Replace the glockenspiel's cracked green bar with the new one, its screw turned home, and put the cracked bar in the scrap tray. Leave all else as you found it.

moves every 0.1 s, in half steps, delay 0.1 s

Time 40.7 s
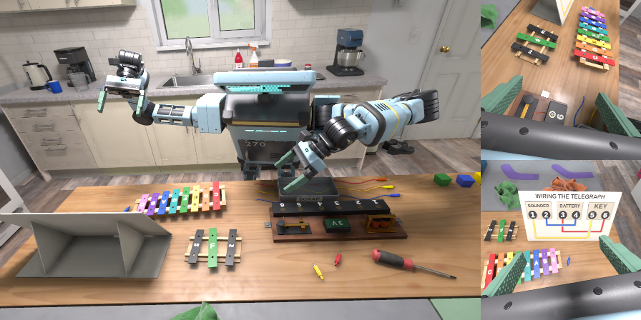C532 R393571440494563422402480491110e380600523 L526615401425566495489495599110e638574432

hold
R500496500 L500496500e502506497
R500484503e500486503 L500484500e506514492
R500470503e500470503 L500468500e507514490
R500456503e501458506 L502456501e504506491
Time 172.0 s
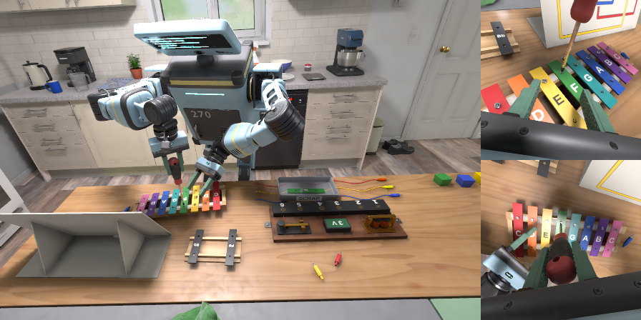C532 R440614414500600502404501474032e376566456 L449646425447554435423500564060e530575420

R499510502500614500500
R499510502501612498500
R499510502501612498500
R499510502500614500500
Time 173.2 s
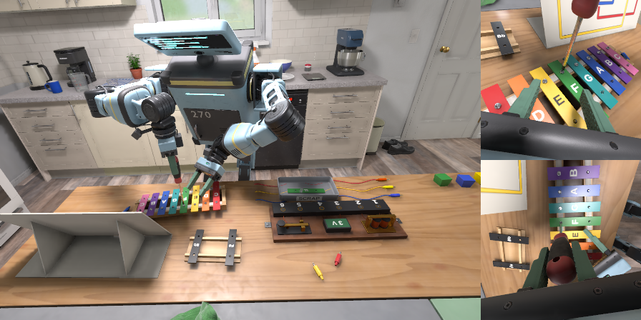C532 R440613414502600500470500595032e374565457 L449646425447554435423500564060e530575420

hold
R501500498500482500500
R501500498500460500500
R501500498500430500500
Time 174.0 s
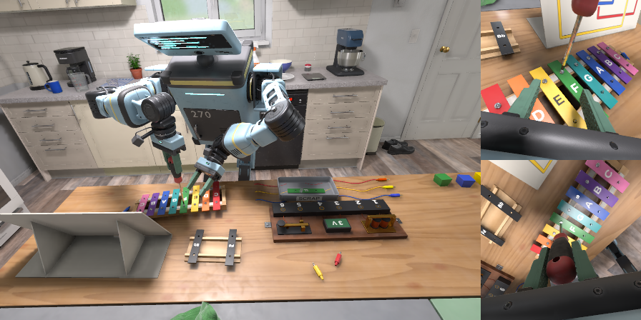C532 R440612414502600502416500554032e376566456 L449646425447554435423500564060e530575420

R503500500498390499500
R502500501498390499500
R502500501500390500500
R502500501500390500500
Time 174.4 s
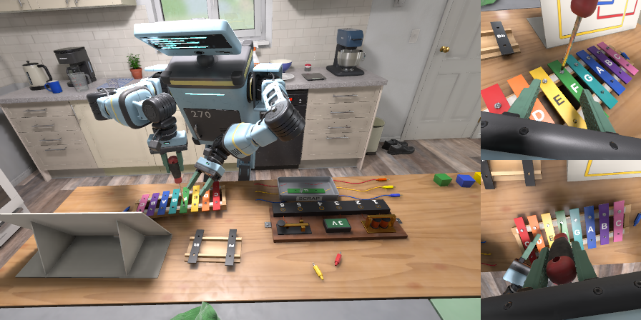C532 R441613414500600502406501466032e377567456 L449646425447554435423500564060e530575420

R502500501500390500500
R502502501500390500500
R502502501500390500500
R500500503499390502500e500494500
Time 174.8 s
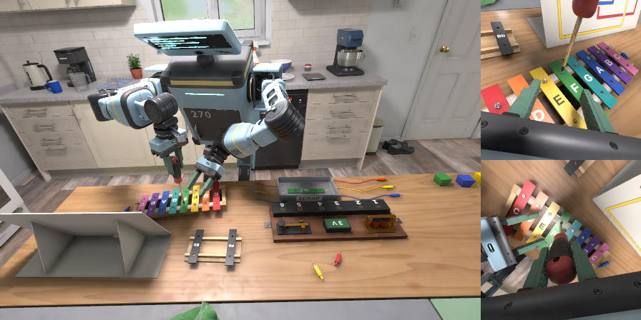C532 R441613414499600502452501412032e378568456 L449646425447554435423500564060e530575420

R500500503499390502500
R499500502500390500500
R499500502501390498500
R499500502500390500500
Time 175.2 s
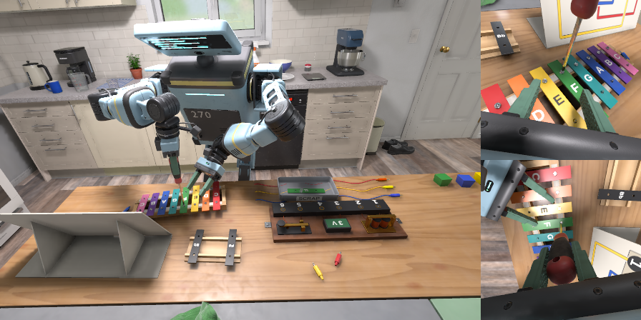C532 R441613415498600500541501409032e377568456 L449646425447554435423500564060e530575420

R499500502500390500500
R499500502500390500500
R499500502500390500500
R499500502500390500500
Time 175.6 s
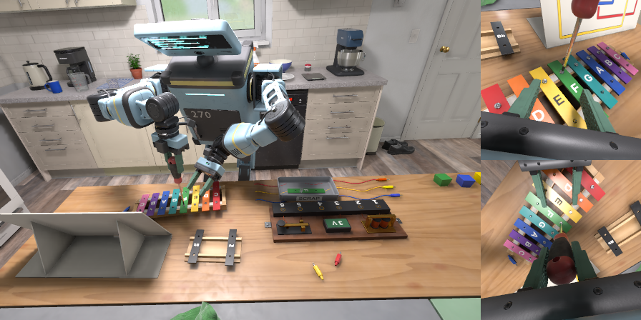C532 R441613415499600499591501459032e376568456 L449646425447554435423500564060e530575420

R497500500499396502500
R497500500499420502500
R498502499500448500500
R500508500500474500500
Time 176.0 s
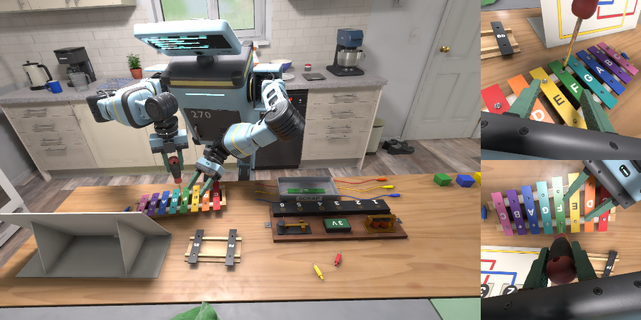C532 R440613415499600498595501530032e375569456 L449646425447554435423500564060e530575420

R500514500500494500500
R500510500500518500500
R500508500500542500500
R500508500500574500500e503496500
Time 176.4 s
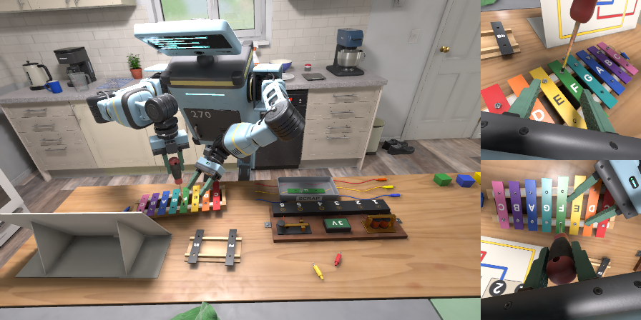C532 R441614415500600498595501532032e375570456 L449646425447554435423500564060e530575420

R501506498501598498500e503494500
R501506498501610498500
R503506500502612501500
R503506500502612501500
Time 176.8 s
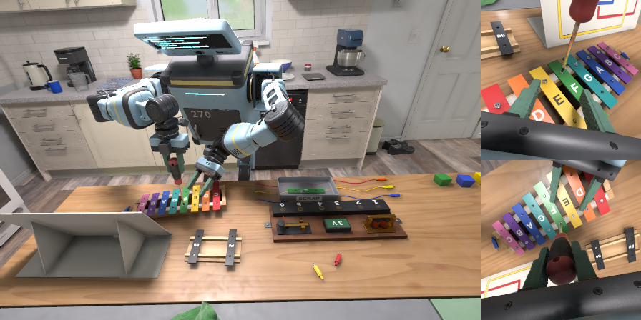C532 R441614415499600498593500462032e376568456 L449646425447554435423500564060e530575420

R501506498501614498500
R500506500501614498500
R501506498501612498500
R501506498501612498500
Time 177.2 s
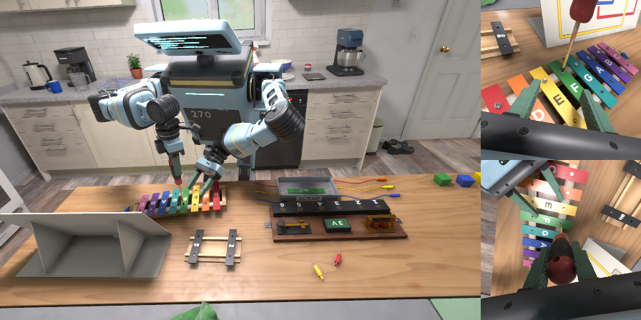C532 R441614415498600500535500406032e377568456 L449646425447554435423500564060e530575420

R501506498501612498500
R501506498501612498500
R500506497501614498500
R498506499501614498500
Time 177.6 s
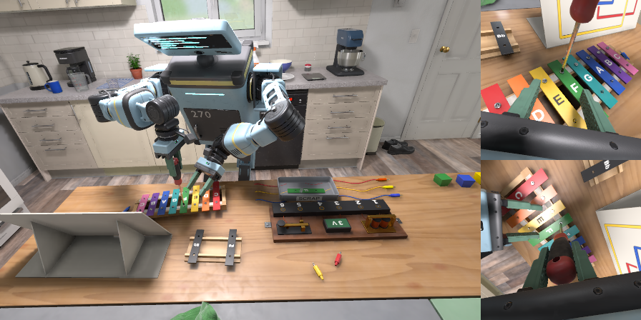C532 R441614414498600501455501411032e377569456 L449646425447554435423500564060e530575420

R498506499501612498500
R498506499501612498500
R500506500501614498500
R500506500501614498500
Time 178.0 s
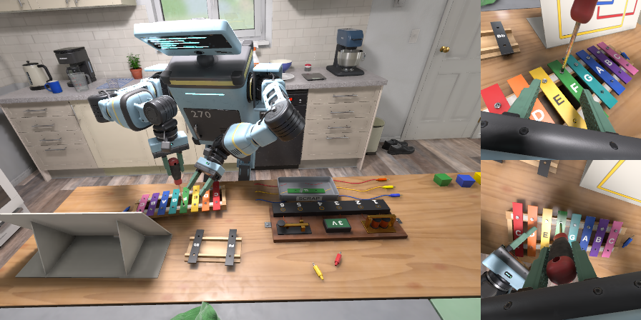C532 R440614414500600502404501473032e377569456 L449646425447554435423500564060e530575420

R500506500500612500500e493496503
R499506502498612499500
R499506502500612497500
R499506502501612498500
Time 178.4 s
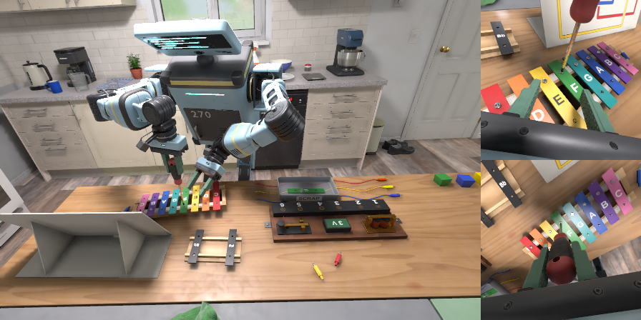C532 R440614414502600501415501553032e375568457 L449646425447554435423500564060e530575420

R500506500501608498500
R500506500500588500500
R500504500500560500500
R500494500498522499500
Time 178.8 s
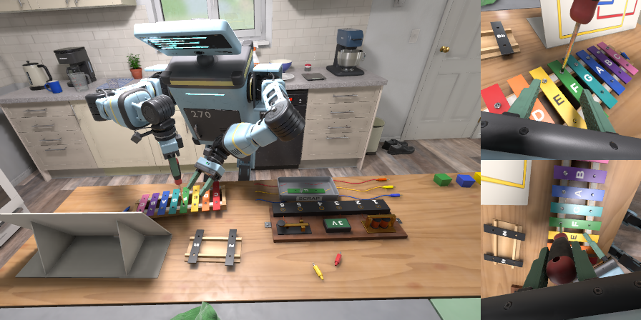C532 R440614414502600500469500595032e374568457 L449646425447554435423500564060e530575420

R500484500498494499500
R501484498500490500500
R500492500500496500500
hold
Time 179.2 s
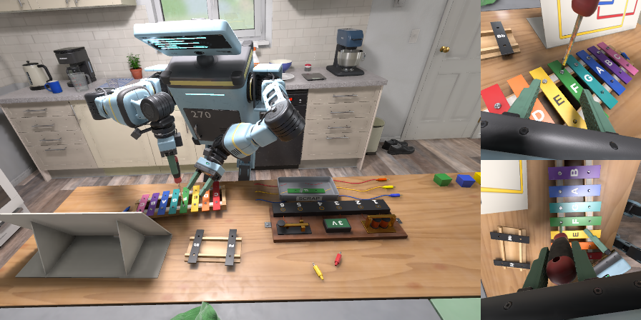C532 R440612414502600500469501595032e374567457 L449646425447554435423500564060e530575420

R500500500
R500500500500498500500
R500502500500482500500
R500502500500462500500
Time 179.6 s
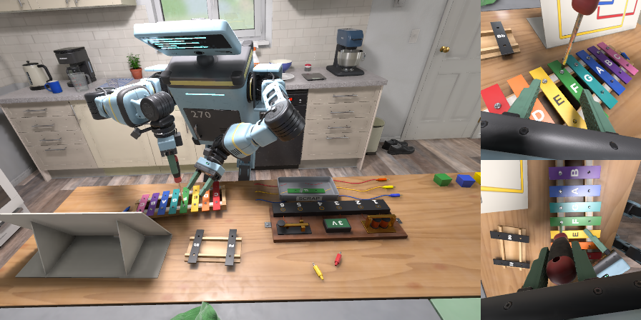C532 R440612414503600500467501594032e374567457 L449646425447554435423500564060e530575420

R501502498500432500500
R501500498499406502500
R501500498499394502500
R503502500499392502500
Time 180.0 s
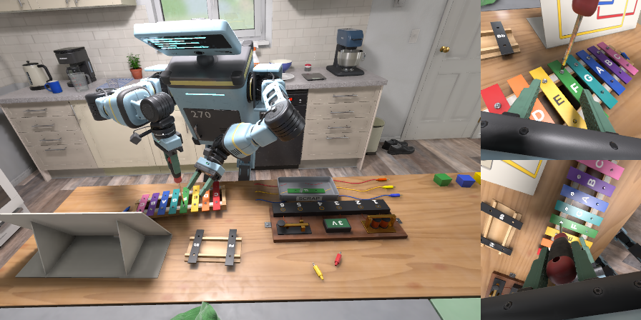C532 R440612414502600501428501570032e375567457 L449646425447554435423500564060e530575420

R503502500499390502500
R503502500500390500500
R503502500500390500500
R502502501500390500500
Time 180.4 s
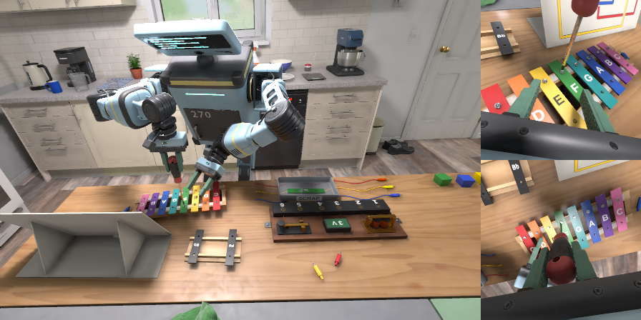C532 R441613414501600502401501485032e377568456 L449646425447554435423500564060e530575420

R502500501499392502500
R502500501500392500500
R502500501500390500500
R500502503500390500500e500494500
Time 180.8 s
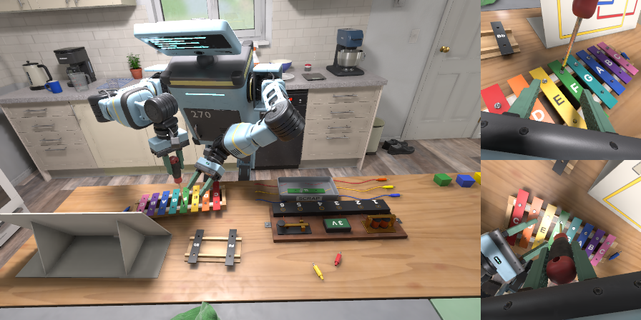C532 R441613414499600502435501424032e377569456 L449646425447554435423500564060e530575420

R500502503500390500500
R499500502500390500500
R499502502500390500500
R499502502500390500500
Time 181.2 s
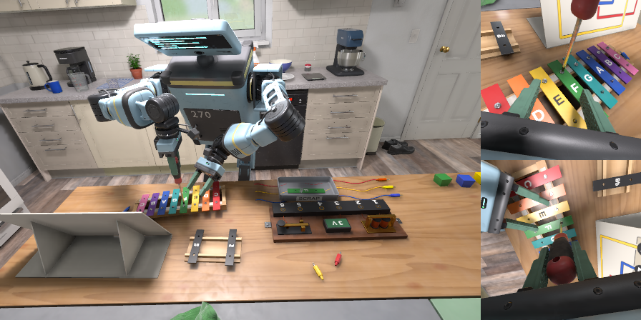C532 R441613415498600500522501402032e377568456 L449646425447554435423500564060e530575420

R499500502500390500500
R499500502500392500500
R499500502500392500500
R499500502499390502500
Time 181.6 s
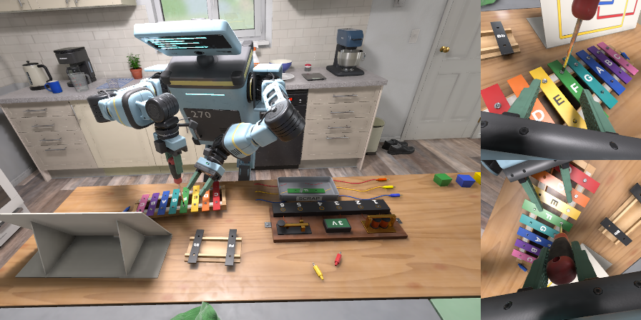C532 R441613415499600500580501440032e376569456 L449646425447554435423500564060e530575420

R499500502499390502500
R498500499500394500500
R498498499500418500500
R498500499500448500500
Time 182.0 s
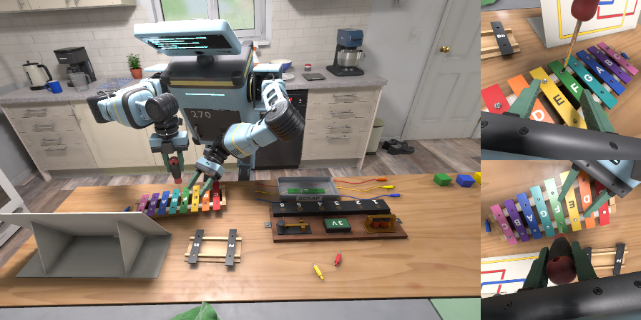C532 R440614415499600498599501517032e375569456 L449646425447554435423500564060e530575420

R500510500500474500500
R500518500500496500500
R499514502502528501500
R500514500502558501500
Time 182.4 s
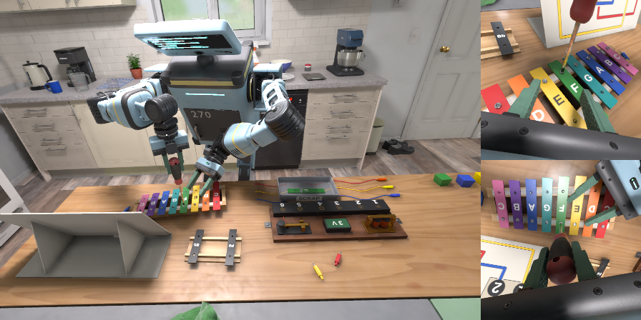C532 R441614415500600498593501538032e375570456 L449646425447554435423500564060e530575420

R500512500502584501500
R500512500503604500500
R500512500501612498500
R502512501502612501500
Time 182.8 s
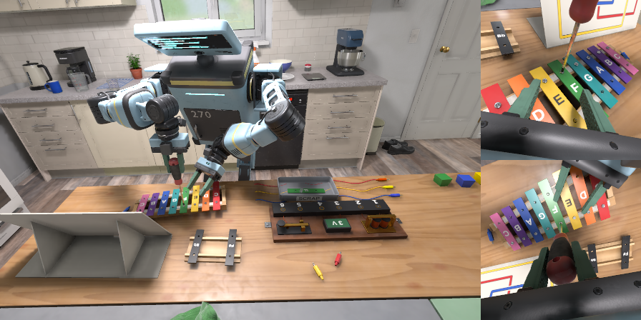C532 R441614415499600498597500474032e376570456 L449646425447554435423500564060e530575420

R503512500502612501500e507498497
R501512498503610500500
R500512500501596498500
R500512500500576500500
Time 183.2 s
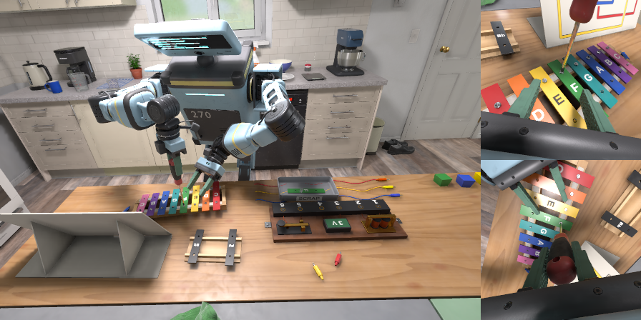C532 R441614415498600500548500413032e377569456 L449646425447554435423500564060e530575420

R500512500503544500500
R500512500503518500500
hold
hold
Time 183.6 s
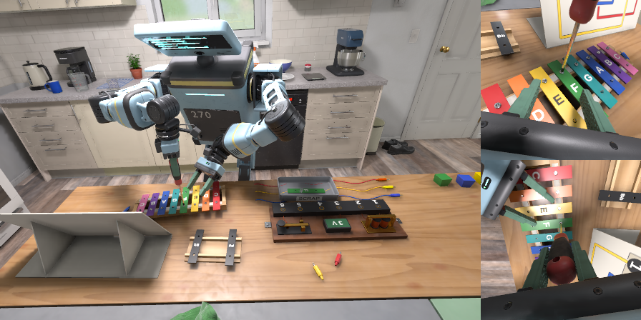C532 R441614414498600500524500403032e377569456 L449646425447554435423500564060e530575420

R500512500501538498500
R500514500501568498500
R500514500503554500500
hold
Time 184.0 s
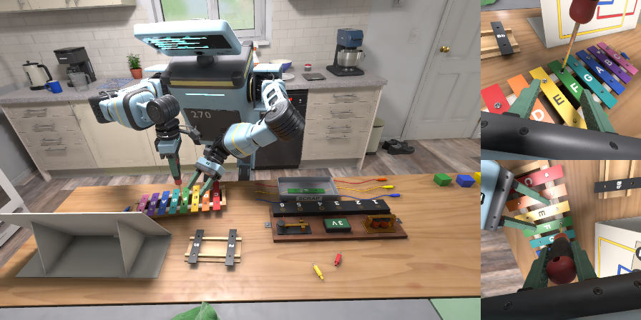C532 R441614414498600500495500400032e377569455 L449646425447554435423500564060e530575420

hold
hold
R499510502501500498500
R499508502501492498500
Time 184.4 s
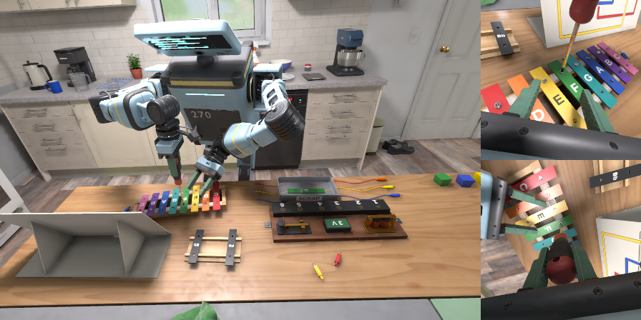C532 R441614414498600500495500400032e377569456 L449646425447554435423500564060e530575420

R500504500503492500500
R500502500503492500500
R500498500500492500500
R500494503500490500500
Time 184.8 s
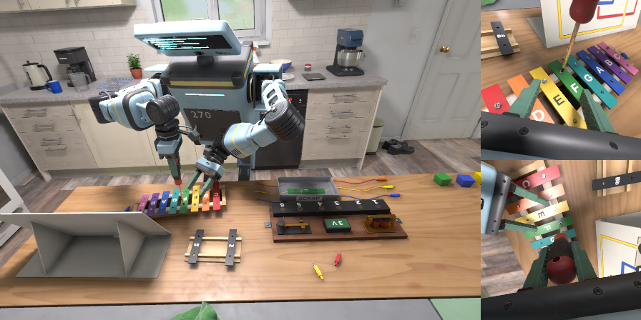C532 R441614414498600500502501400032e377569456 L449646425447554435423500564060e530575420

R499490502500488500500
R500488500502488501500
hold
R502498501500498500500
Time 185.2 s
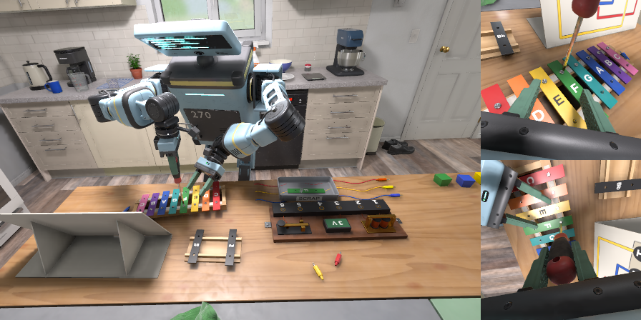C532 R441612414498600501509501400032e377568455 L449646425447554435423500564060e530575420

hold
hold
R502488501 L505494506508494506500
R505472503501504498500 L512486514518486510500
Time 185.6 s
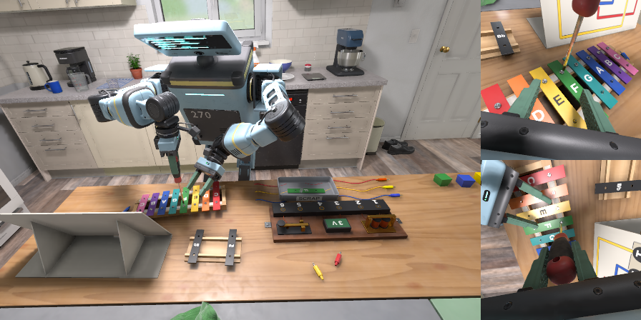C532 R441612415498600501510501400032e378568455 L449645425447555435422498562060e531575420

R503458510502516494500 L519476521530476516500
R494452515504532491500e480466511 L522468525543466523500
R479458519509550487500e463466518 L522464525554458528500
R471468521513566482500e450482523 L520462524558452529494
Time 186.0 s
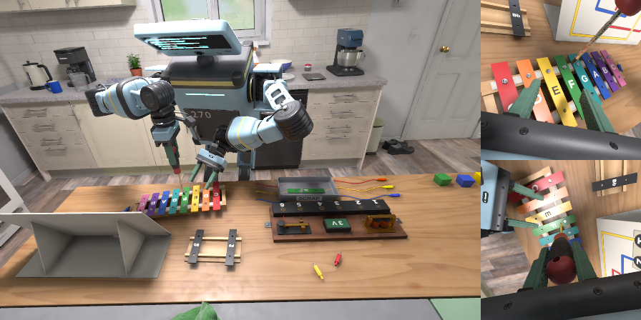C532 R440602418505600504487504401032e374562458 L454638430452566442412469537060e540575421

R472480522519574479500e447502524 L517462521558446526500
R479486519522578479500 L513458516556442525500
R483496520527578482500 L512458514556440522500
R488500521530578485500 L514456512552438520500
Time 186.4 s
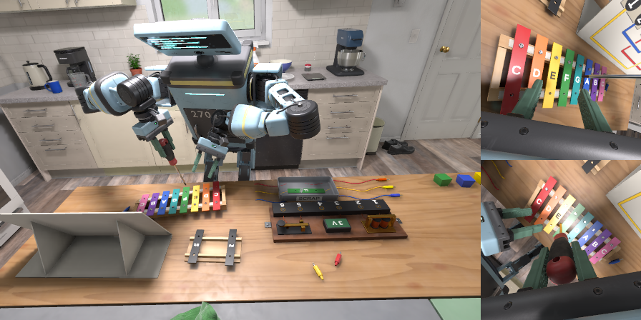C532 R435599421522597510443521421032e365563462 L457631434460578453415449488054e545575422

R488504521533578484500 L512456511550434516500e503482500
R488508521536576486500 L511454508550432513500
R492514521541574487500 L507452507546430511500
R499516522545572488500 L508454506544428507500
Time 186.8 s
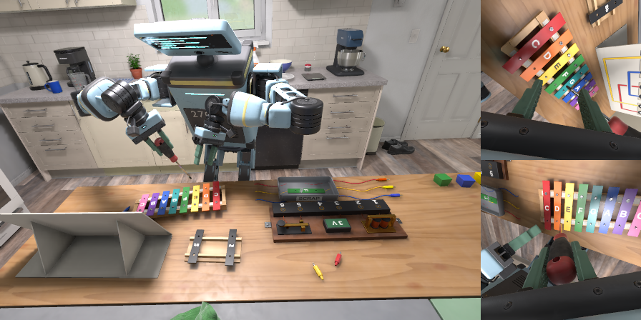C532 R433600426540590517414543472032e356567467 L460620436470590467441456432054e546572422

R512520518549570490500 L507454505542428503500
R528522512550568491500 L505454503540426502500e485476497
R548524509553564494500e502518497 L504454501537426499500e484472499
R561526506556562493500e512518489 L506456499532430496500e483472500
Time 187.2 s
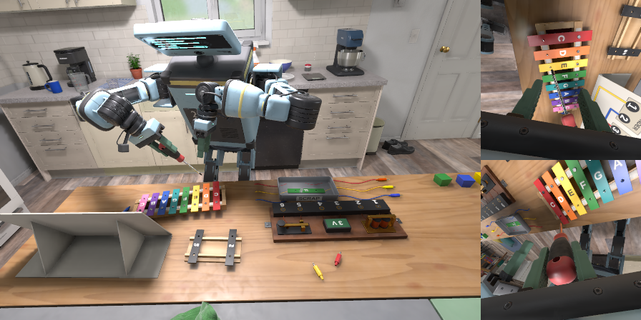C532 R437605430557579523419548535032e351573471 L461610436482597483490481402054e543569422

R568528504559560495500 L501464498526438494500
R565532504562556495500 L498476496522450493500
R549532507559550495500 L496488495513468495500
R529530511553544498500 L496498495507484497500
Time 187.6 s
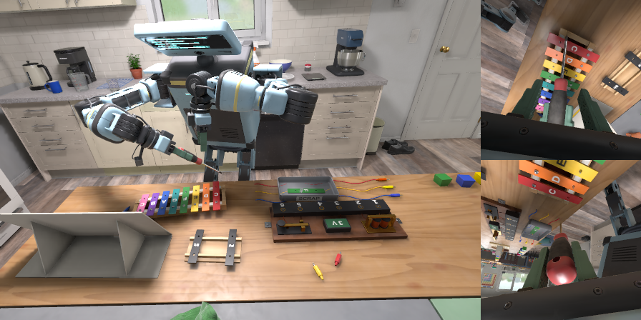C532 R452612431572564528450519584032e355579468 L461603436491600497533500406054e539564421

R514522512540530499500 L500502497
R507512507526518498500 L500502500500498500500
R503506502513508499500
hold
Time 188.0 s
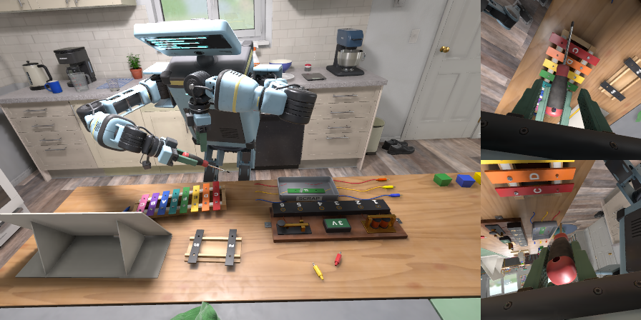C532 R454615433577557529465500593032e354583469 L461603435492600497536500407054e539564421

hold
L501514498
L500530497500502500500
R500500500 L498548496
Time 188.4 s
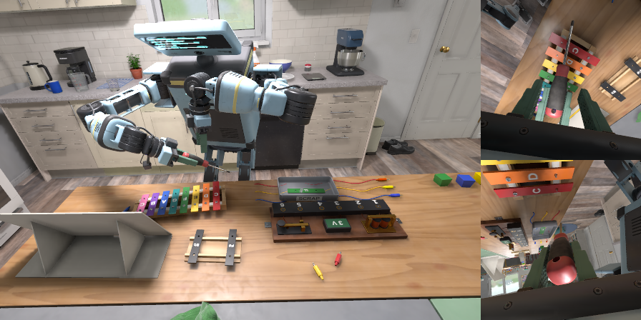C532 R454615433577557529464500593032e354583469 L461607435492600497535500406054e539566421

L496560495497502500500
L497560498
L497552498
L497538498
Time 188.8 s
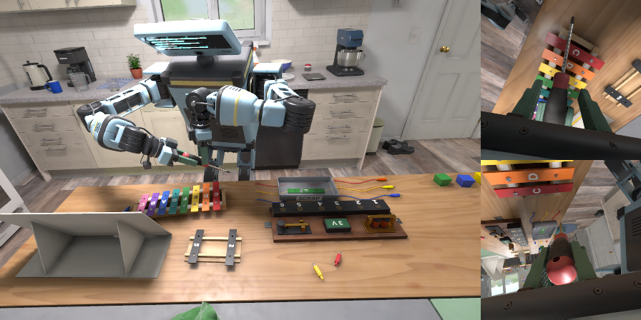C532 R454615433577557529464500593032e354583469 L460619434492600496534499406054e539573421

L498524499
L499512502
hold
hold
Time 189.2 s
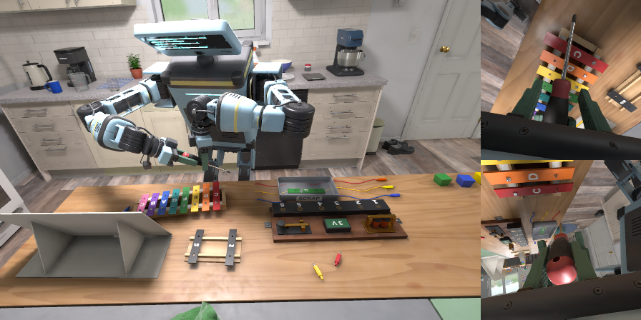C532 R454615433577557529464500593032e354583469 L460622434492600496534499406054e539575421

L500500500500500500460
L500500500500500500460
L500500500500500500460
L500500500500500500462
hold
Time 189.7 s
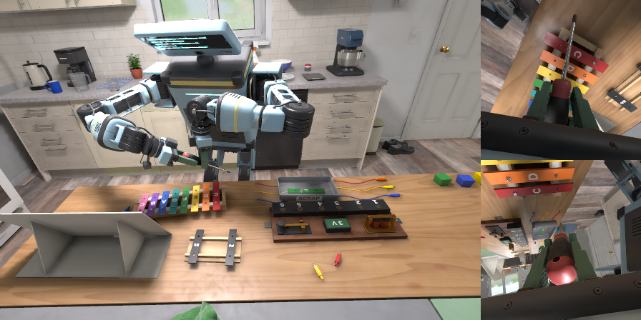C532 R454615433577557529464500593032e354583469 L460622435492600496534499406027e539575421

hold
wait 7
R499500502500500500524
hold
hold
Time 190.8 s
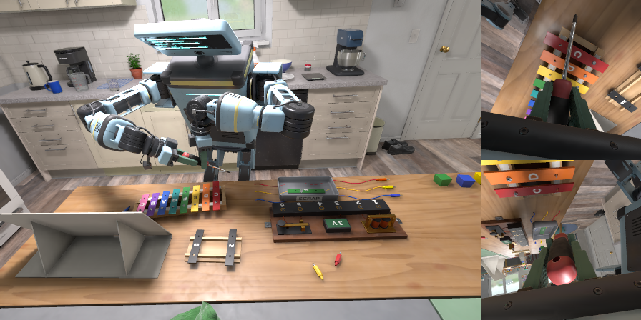C532 R454616433577557529465500594036e354583469 L460622434492600496534499406026e539575421

hold
hold
R497496498
R489490495
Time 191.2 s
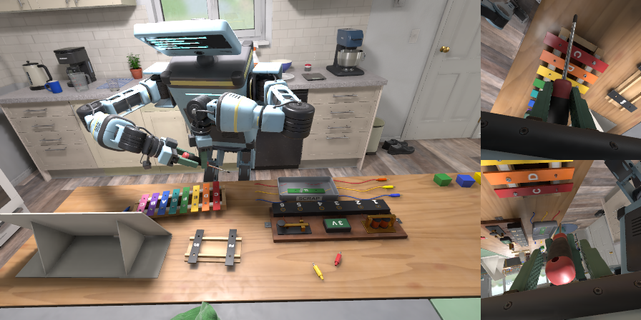C532 R454615433577557529465500593056e354583469 L460622434492600496534499406026e539575421

R474480489
R459470486
R448462480
R442456479
